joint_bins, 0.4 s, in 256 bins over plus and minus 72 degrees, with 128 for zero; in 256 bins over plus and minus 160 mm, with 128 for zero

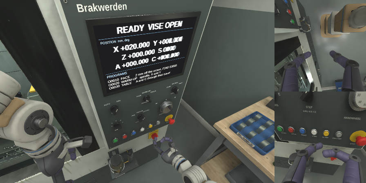R joints -24 -8 11 98 -26 -4 79, 389 -208 1013, 92 25 -30, 26 -96 0, 0, tips 0 0 144, 0 13 111. L joints 132 10 -117 131 -50 20 -152, 263 130 1232, 0 0 -100, -100 -2 0, 52, tips 0 35 146, 0 -34 147. Torso joints 748. Base. Head -15 40. Camera 95 -22 1627, 74 -20 -64, -26 -97 0

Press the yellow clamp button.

148 136 128 105 125 136 130 0 128 127 129 128 128 127 128 128 128 128 128 128 128 106 128 128 128 128 128 128 128 128 128 128 128 128
